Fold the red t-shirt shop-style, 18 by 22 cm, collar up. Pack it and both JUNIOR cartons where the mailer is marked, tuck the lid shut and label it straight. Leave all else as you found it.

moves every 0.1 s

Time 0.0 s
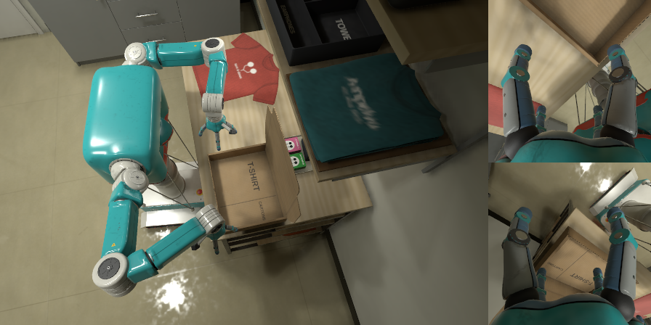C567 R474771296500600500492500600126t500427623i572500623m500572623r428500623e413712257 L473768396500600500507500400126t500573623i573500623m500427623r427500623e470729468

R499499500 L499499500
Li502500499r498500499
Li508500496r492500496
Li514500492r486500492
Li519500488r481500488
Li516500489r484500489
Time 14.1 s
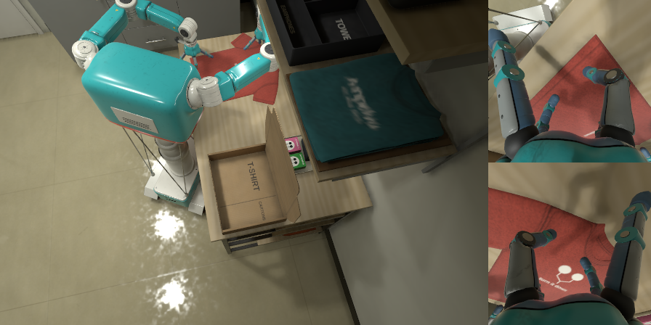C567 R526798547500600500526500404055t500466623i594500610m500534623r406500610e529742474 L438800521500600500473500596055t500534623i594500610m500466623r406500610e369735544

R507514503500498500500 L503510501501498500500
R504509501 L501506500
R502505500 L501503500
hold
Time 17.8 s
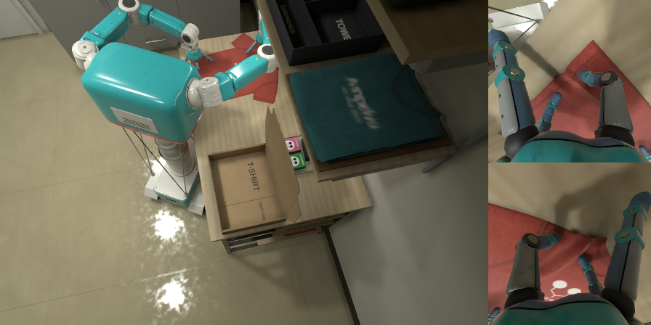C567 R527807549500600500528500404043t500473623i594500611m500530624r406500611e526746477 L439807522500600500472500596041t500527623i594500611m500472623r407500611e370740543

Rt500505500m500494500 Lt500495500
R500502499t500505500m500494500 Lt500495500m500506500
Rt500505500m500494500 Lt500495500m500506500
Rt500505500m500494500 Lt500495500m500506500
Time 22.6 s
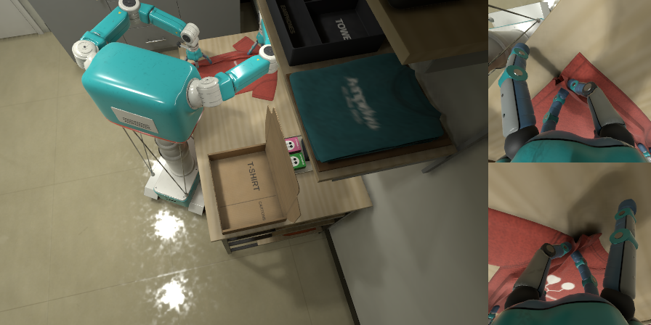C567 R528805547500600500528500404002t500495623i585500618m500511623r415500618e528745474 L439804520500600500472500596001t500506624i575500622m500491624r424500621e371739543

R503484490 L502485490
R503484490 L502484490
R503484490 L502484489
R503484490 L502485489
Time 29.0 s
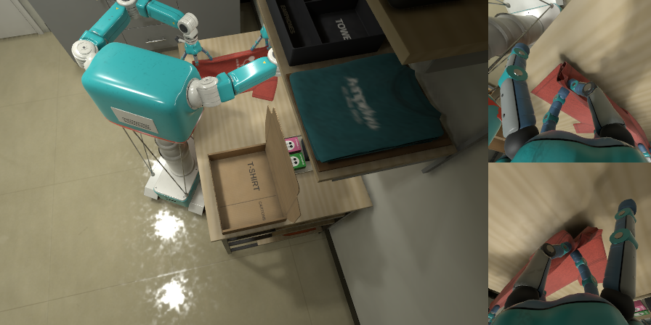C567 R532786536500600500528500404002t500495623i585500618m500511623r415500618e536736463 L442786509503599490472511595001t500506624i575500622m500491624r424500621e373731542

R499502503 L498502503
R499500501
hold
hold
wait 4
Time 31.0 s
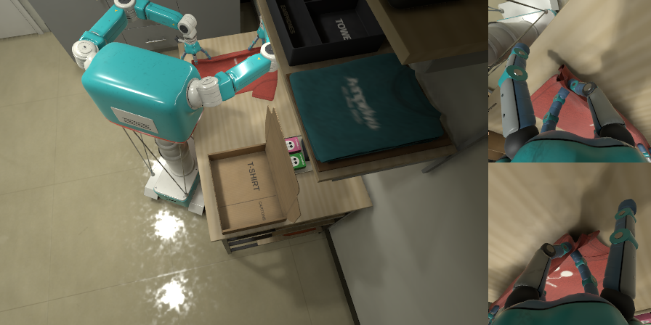C567 R528796547500600500528500404002t500495623i585500618m500511623r415500618e529741474 L439796520503599490472511595001t500506624i575500622m500491624r424500621e367737545

R497507509 L496507509
R497507509 L496507509
R497506509 L497507509
R496506509 L497507509
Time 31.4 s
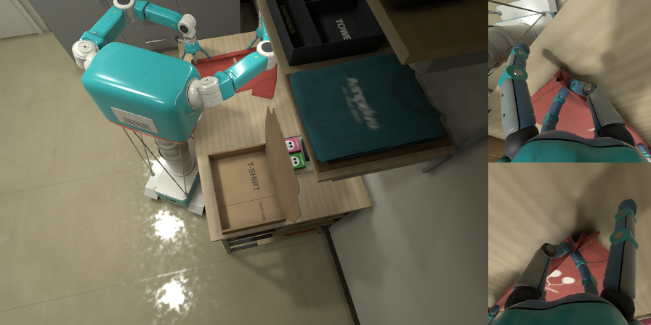C567 R527799551500600500528500404002t500495623i585500618m500511623r415500618e525743478 L438800524503599490472511595001t500506624i575500622m500491624r424500621e365739545

R497507509 L496507509
R497507509 L496507509
R497506509 L497506509
R497505509 L497505508
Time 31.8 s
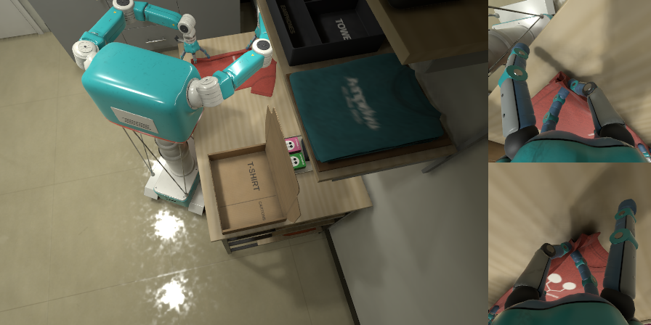C567 R526803556500600500528500404002t500495623i585500618m500511623r415500618e521745483 L436803528503599490472511595001t500506624i575500622m500491624r424500621e363741546

R498503507 L497504506
R498502504 L498502503
L499500501
hold
hold
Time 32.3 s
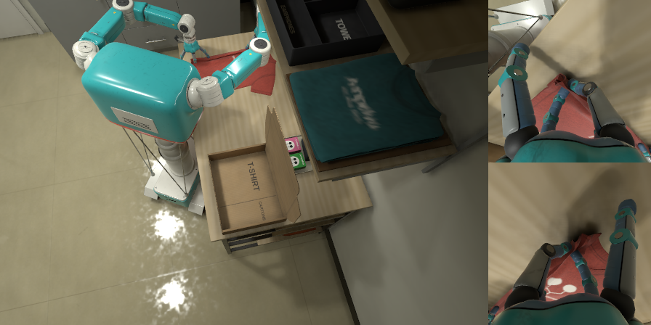C567 R525805557500600500528500404002t500495623i585500618m500511623r415500618e518746485 L436805530503599490472511595001t500506624i575500622m500491624r424500621e362742546

hold
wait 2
R500498500t500517487i501500499m500472479r499500499 L499499500t500479485i503500499m500529478r498500499
R500498501t500498496i505500496m500492493r495500496 Lt500500495i510500495m500507492r491500495
R499498502t500480500i511500492m500516499r494500496 L499499502t500523500i515500491m500482499r484500491
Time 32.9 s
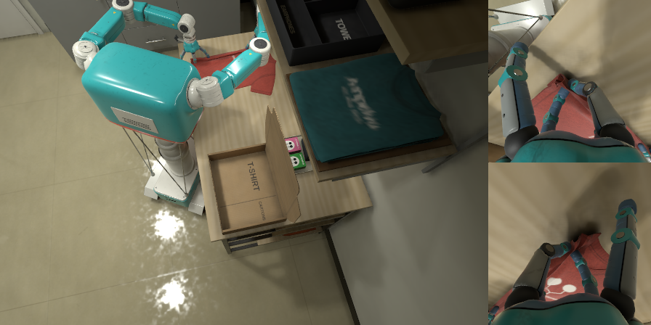C567 R525805558500600500528500404003t500493623i585500617m500510623r415500617e517745486 L436805530503599490472510595001t500506624i578500621m500492623r422500621e362742546

R499498502t500477500m500524500r490500492 L498499503t500527500m500474500r485500491
R500498503t500475501i508500493m500529501r492500493 L498499503t500527499i511500492m500469501r489500492
R499498503m500518501r494500495 L499498502t500514499i508500494m500482501r494500495
R498498502m500507500 L499498502t500505499m500493500r495500495
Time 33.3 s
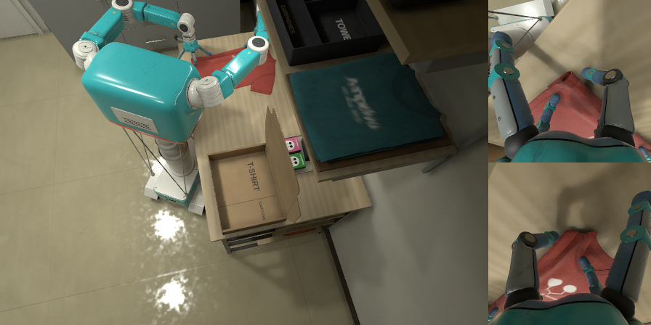C567 R525804559500600500528500404053t500468623i595500610m500534623r406500610e515745487 L435805532503599490472510595055t500534623i592500612m500466623r409500613e361742547

R499498502t500498501 L499498502i504500497r495500496
R499498502m500499501 L499498502t500499500m500501500
Rt500501500 L499498502r498500498
R499498501 L499498502r498500498
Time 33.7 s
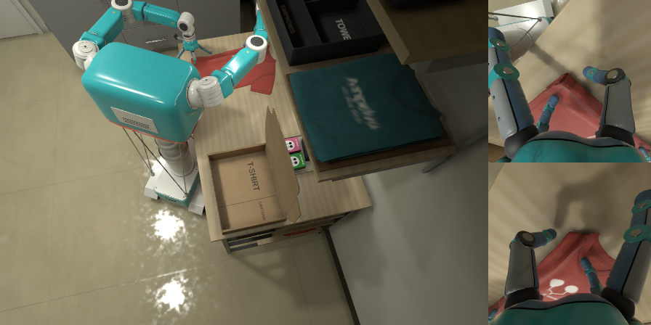C567 R525804560500600500528500404056t500466623i596500608m500535623r404500609e514745488 L435805533503599490472510595056t500535623i596500609m500465623r405500610e361742547

R499498501 L499498501
R499498501 L499498501r497500497
R499498501 L499498501
R499497501 L500498501
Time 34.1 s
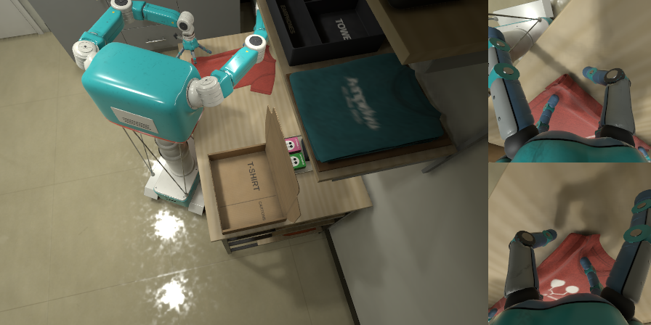C567 R524804561500600500528500404055t500466623i596500608m500535623r404500609e513745489 L435804534503599490472510595055t500534623i596500609m500465623r406500611e360742547

L500497501r498500498
R499496500
R498496499 L500496501
R498494499 L500494501
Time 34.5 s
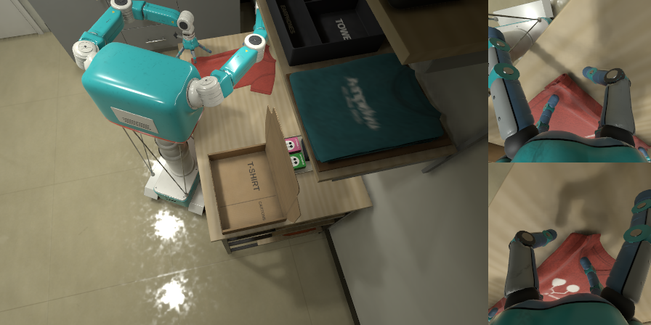C567 R524803561500600500528500404055t500466623i596500608m500534623r404500609e512745490 L435804534503599490472511595055t500534623i596500609m500465623r407500611e360741547

R499492499 L500492500r498500498
R499490500 L500490500
R499489499 L500489500
R500488497 L501489498r498500498
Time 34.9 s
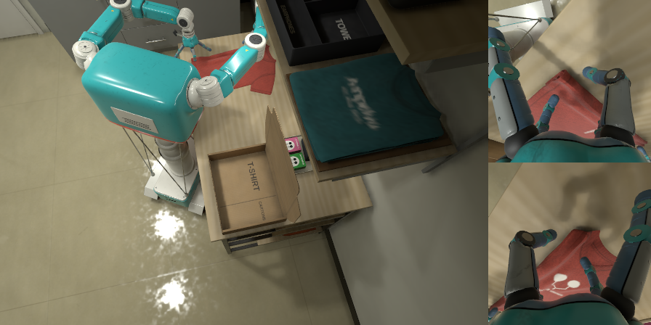C567 R524800561500600500528500404055t500466623i596500608m500534623r404500609e513743489 L435800535503599490472510595055t500534623i596500609m500465623r407500612e360739547

R501487495 L501488496
R501486494 L502485494r498500498
R502484492 L502484492r496500496
R502482489 L503483490
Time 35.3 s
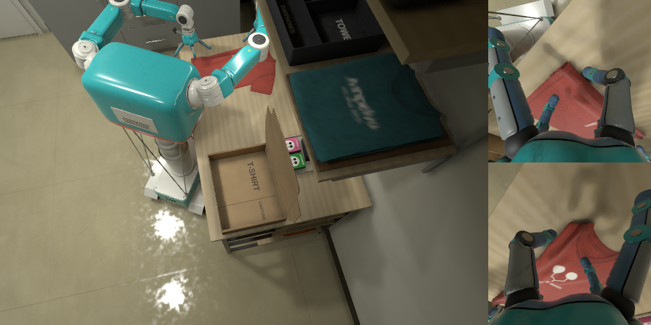C567 R524795559500600500529500404055t500466623i596500608m500534623r404500609e517740487 L436795533503599490472511595055t500534623i596500609m500465623r408500613e361736547

R503482488 L503482489
R503486490 L502485490
R502490494 L501491494
R500495497 L500495497
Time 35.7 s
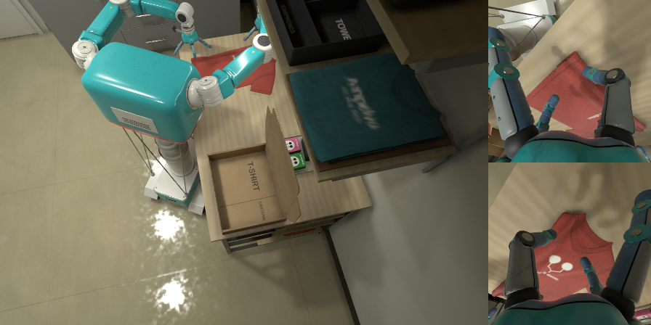C567 R525789555500600500528500404055t500466623i596500608m500534623r404500609e521738483 L437789529503599490472510595055t500534623i596500609m500465623r408500612e363733546

hold
hold
hold
R501498497 L501499497
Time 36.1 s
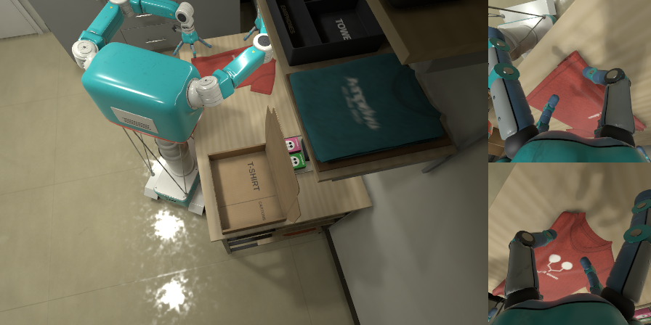C567 R525789555500600500528500404055t500466623i596500608m500534623r404500609e522737482 L437789529503599490472511595055t500534623i596500609m500465623r408500612e363733546

R501498494 L502499494
R503499488 L504499489501500501500
R505499484 L506499484502500501500
R507499478 L508500478503500501500
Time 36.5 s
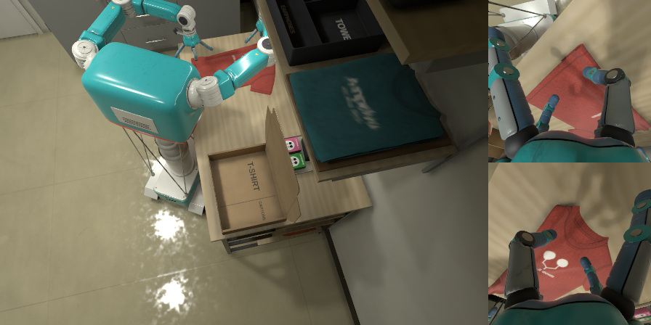C567 R527789550500600500528500404055t500466623i596500608m500534623r404500609e526738478 L439789524502600492472509596055t500534623i596500609m500466623r408500612e366732545

R507500474 L509500474504500501500
R507501473 L509500472504500501500
R507502473 L509501472503500500500
R507503474 L509502474503500500500
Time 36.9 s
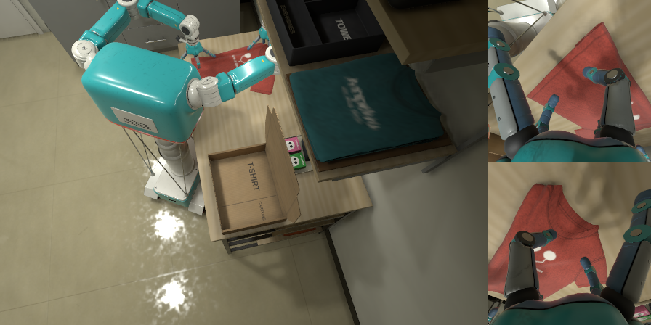C567 R530790538501600500528500404055t500466623i596500608m500534623r404500609e534738467 L443790512501600497472503596055t500534623i596500609m500466623r408500612e373731542

R507503475 L509503474503500501500
R508504474 L509504473
R508505473 L508505473501500500500
R508509472 L508509472
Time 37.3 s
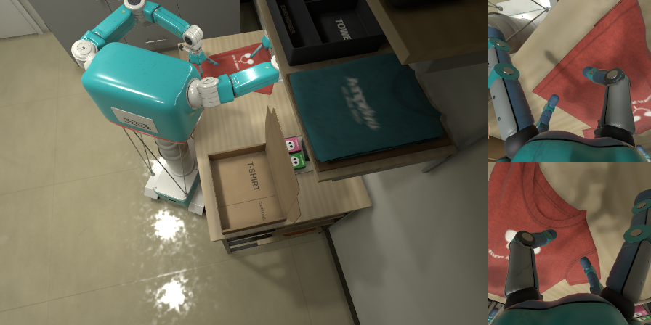C567 R534793527501600500528500404055t500466623i596500608m500534623r404500609e540737456 L446793501500600500471500596055t500534623i596500609m500466623r408500612e382731537

R508512472 L508512471
R506514477 L507514476
R504516484 L505516483
R502516492 L502516491
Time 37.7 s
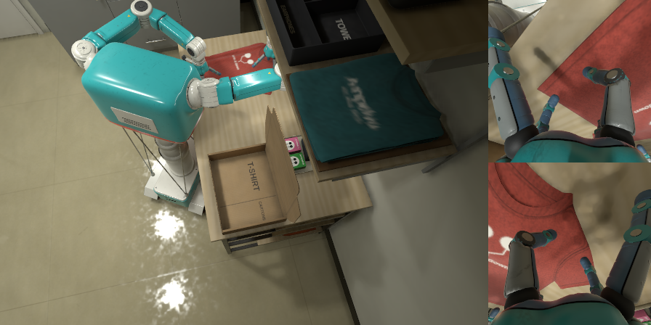C567 R536799519500600500528500404055t500466623i596500608m500534623r404500609e543738447 L449799492500600500472500596055t500534623i596500609m500466623r408500612e388735532

R500514497 L500514496
R500510499 L499511499
R500506500 L500507500
hold
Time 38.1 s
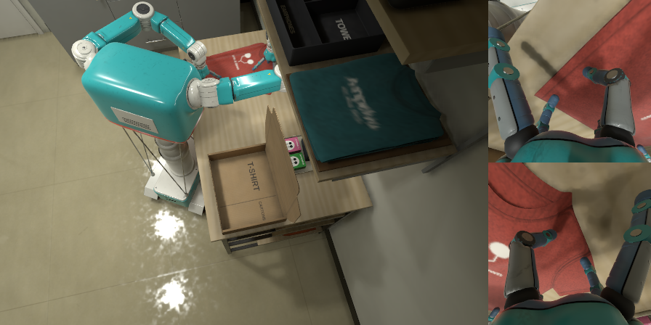C567 R537804518500600500528500404055t500466623i596500608m500534623r404500609e543741447 L449804491500600500471500596055t500534623i596500609m500466623r408500612e389738531

hold
hold
hold
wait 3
R499500499 L500500499
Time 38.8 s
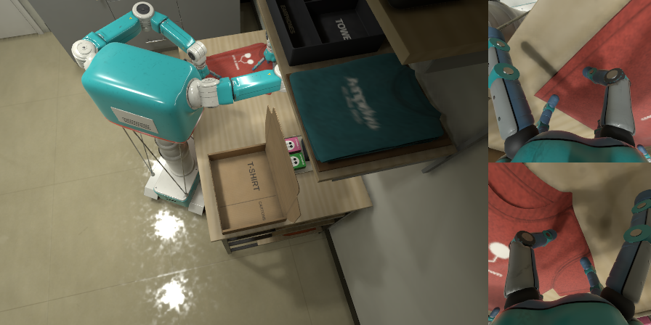C567 R537804519500600500528500404055t500466623i596500608m500534623r404500609e543741447 L449804491500600500472500596055t500534623i596500609m500466623r408500612e389738531

R499502499 L500502499
R499503499 L499504499
R500504500 L499504499
R500504500 L499503499
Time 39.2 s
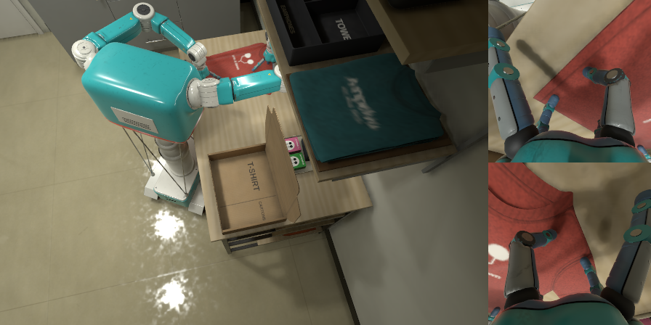C567 R536806519500600500528500404055t500466623i596500608m500534623r404500609e543742447 L449806491500600500472500596055t500534623i596500609m500466623r408500612e389739531

R500503499 L500502500
L500501500
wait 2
Lt500500501
Rt500504501m500495500 Lt500496500m500505500
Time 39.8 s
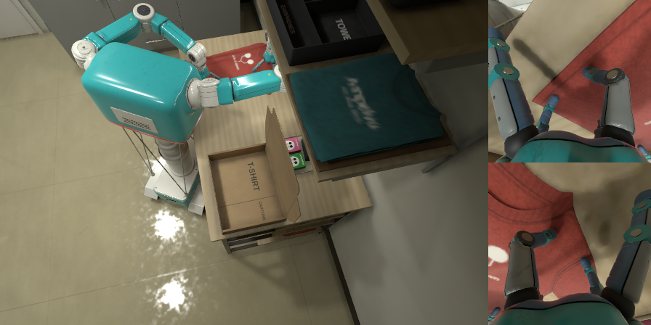C567 R536807519500600500528500404055t500466623i596500608m500534623r404500609e543742447 L449807491500600500472500596055t500534623i596500609m500465623r408500612e389739531

hold
Rt500504500m500495500 Lt500495500
Rt500506500m500495500 Lt500495500m500504500
Rt500506500m500495500 Lm500504500
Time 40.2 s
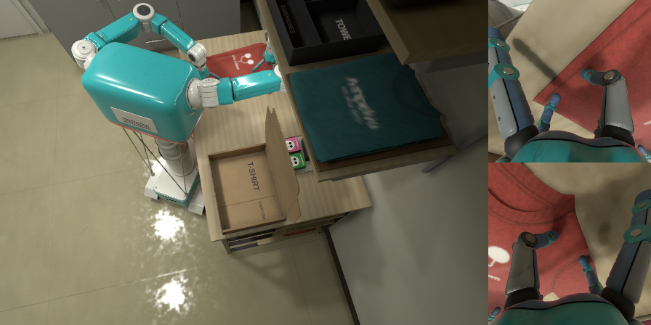C567 R536807519500600500528500404047t500470623i596500608m500530623r404500609e543742447 L449807492500600500471500596047t500530623i596500609m500470623r408500612e389739531

Rm500495500 L500500499t500495500m500504500
Rt500506500m500494500 Lt500495500m500504500
Rt500506500m500494500 Lt500495500m500504500
Rt500506500m500494500 Lt500495500m500504500
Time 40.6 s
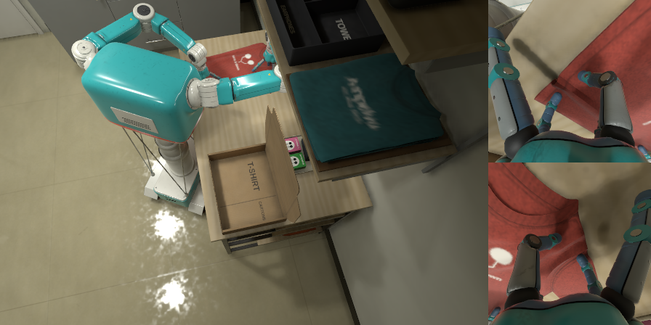C567 R536806519500600500528500404035t500476624i596500608m500525623r404500609e543742447 L449807491500600500471500596038t500525623i596500609m500473623r408500612e389739531

Rt500506500m500494500 Lt500495500m500504500
Rt500506500m500494500 Lt500495500m500504500
Rt500506500m500494500 Lt500495500m500504500
Rt500506500m500494500 Lt500495500m500504500
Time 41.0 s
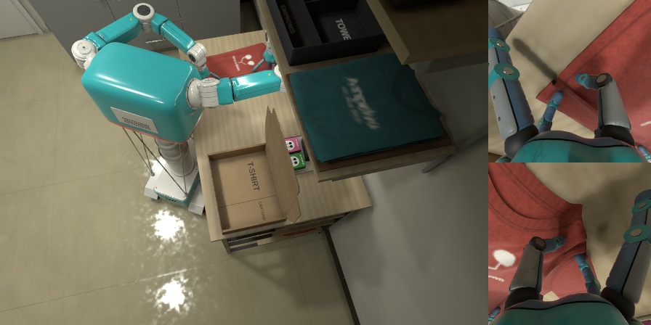C567 R536806519500600500528500404023t500482624i596500608m500519624r404500609e543742447 L449807491500600500471500596029t500520623i596500609m500477623r408500612e389739531

Rt500506499m500494499 Lt500495500m500504500
Rt500506499m500494499 Lt500495500m500504500
Rt500506500m500494500 Lt500495500m500504500
Rt500505500m500495500 Lt500495500m500505500
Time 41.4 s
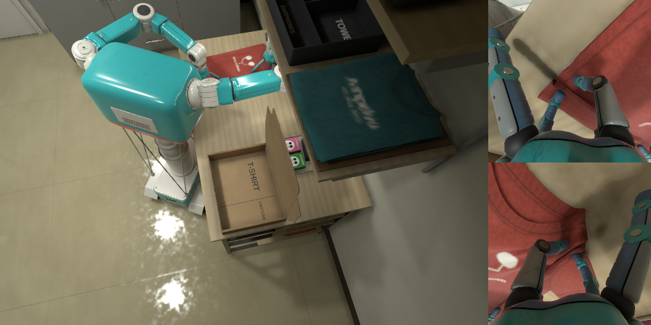C567 R536807519500600500528500404011t500489623i596500608m500513623r404500609e543742447 L449807491500600500471500596021t500515623i596500609m500481623r408500612e389739531

Rt500505500m500495500 Lt500495500m500505500
Rt500506499m500494499 Lt500495500m500505500
Rt500506499m500493499 Lt500494500m500506500
Rt500506499m500497499 Lt500494500m500506500
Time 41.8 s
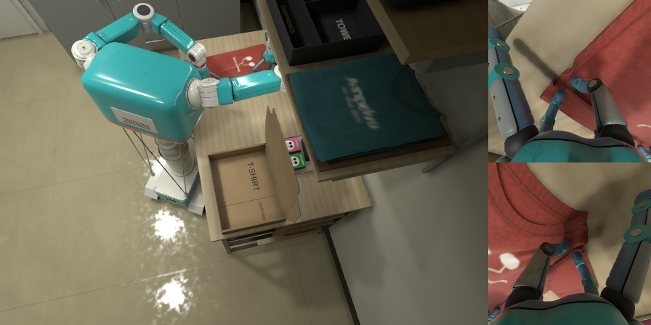C567 R536806519500600500528500404005t500493624i596500608m500511624r404500609e543742447 L449807491500600500471500596012t500510624i596500609m500484624r408500612e389739531

Rt500506497m500491496 Lt500494499m500506499
Rt500515490i499500502m500478486r502500502 Lt500494499m500506499
Rt500522483i497500503m500467475r505500504 Lt500494499m500507499
Rt500524482i495500504m500465472r506500505 Lt500494500
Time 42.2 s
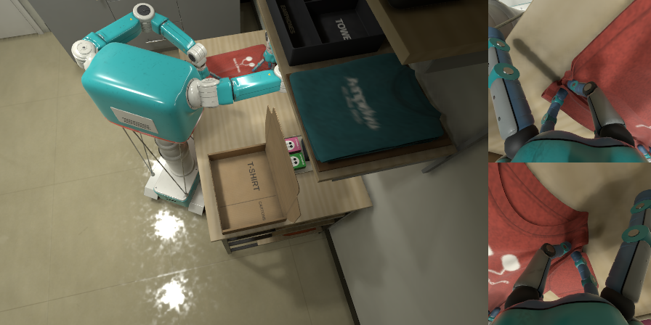C567 R536806519500600500528500404002t500494623i596500609m500510624r405500610e543742447 L449807491500600500471500596003t500505624i596500609m500488624r408500612e389739531

Ri495500504r506500505 Lt500494497m500509496
Ri495500504r505500504 Lt500484490i497500503m500523486r498500499
Ri495500504r505500504 Lt500476482i495500504m500534475r501500501
Ri494500504r505500504 Lt500475481i495500504m500535472r504500503
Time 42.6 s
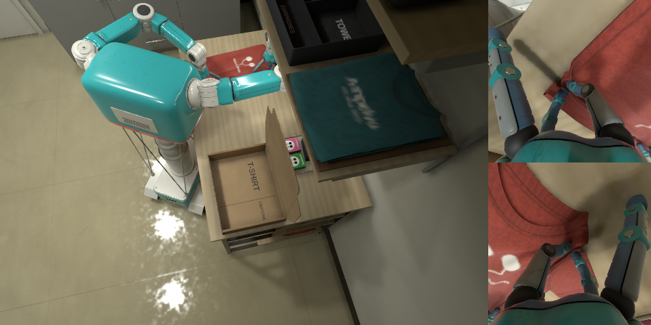C567 R536806519500600500528500404001t500494623i590500614m500509623r411500615e543742447 L449807491500600500471500596000t500503624i594500610m500489624r407500612e389739531

Ri494500504 Li495500504r506500504
Ri494500504 Li495500504r506500504
Ri494500503 Li495500504r506500504
Ri494500503 Li494500504r506500504
